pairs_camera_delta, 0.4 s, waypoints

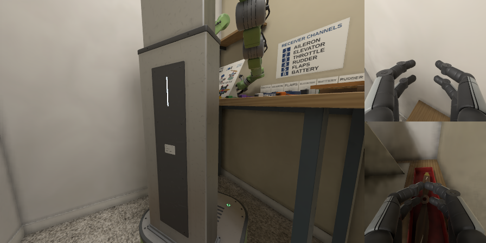R 443 -247 1143, -33 35 87, 92 -9 38, 0, tips 18 -8 146, 18 5 146, -18 16 146, -18 -18 146. L 62 -627 1007, -80 6 60, 59 -11 80, 40, tips 19 28 147, 18 -28 147, -18 -28 147, -18 28 147. Base. Camera 811, -3 -99 -15

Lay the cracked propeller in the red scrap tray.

R: position x=+0 y=+2 z=+1 grip=+4 thumb thumb_x=+0 thumb_y=-6 thumb_z=-1 index index_x=+0 index_y=+6 index_z=-1 middle middle_x=+0 middle_y=+0 middle_z=+0 ring ring_x=+0 ring_y=+2 ring_z=-1 | L: position x=+0 y=+0 z=+0 grip=+1 thumb thumb_x=+0 thumb_y=+1 thumb_z=+0 index index_x=+0 index_y=+0 index_z=+0 middle middle_x=+0 middle_y=+0 middle_z=+0 ring ring_x=+0 ring_y=+0 ring_z=+0 | base forward=+0 left=+0 turn_left=+0.0
